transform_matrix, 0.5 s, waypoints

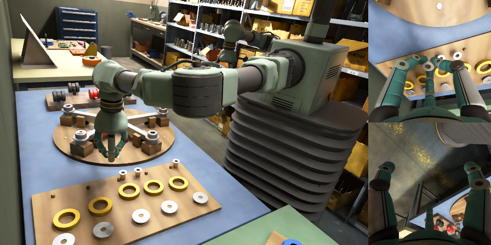R 428 -144 199, 0 0 -100, 0 100 0, 142, tips 0 -82 147, 71 41 147, -71 41 147. L 314 588 89, 1 0 -100, -7 -100 0, 10, tips 0 10 146, 12 -6 146, -13 -6 146. Base. Camera -241 957 523, 57 -71 -42, -74 -66 12
right matrix: -1.000 0.000 -0.002 0.428 0.000 1.000 -0.001 -0.144 0.002 -0.001 -1.000 0.199; gripper: 0.142; thumb: 0.000 -0.082 0.147; index: 0.071 0.041 0.147; middle: -0.071 0.041 0.147
left matrix: 0.998 -0.067 0.005 0.314 -0.067 -0.998 -0.001 0.588 0.005 0.001 -1.000 0.089; gripper: 0.010; thumb: 0.000 0.010 0.146; index: 0.012 -0.006 0.146; middle: -0.013 -0.006 0.146
base: 0.000 0.000 0.000

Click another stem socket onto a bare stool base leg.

right matrix: -1.000 0.000 -0.001 0.428 0.000 1.000 -0.001 -0.144 0.001 -0.001 -1.000 0.199
left matrix: 0.998 -0.067 0.003 0.335 -0.067 -0.998 -0.004 0.464 0.003 0.003 -1.000 0.133; gripper: 0.000; thumb: 0.000 0.000 0.140; index: -0.004 0.001 0.137; middle: 0.003 0.001 0.136
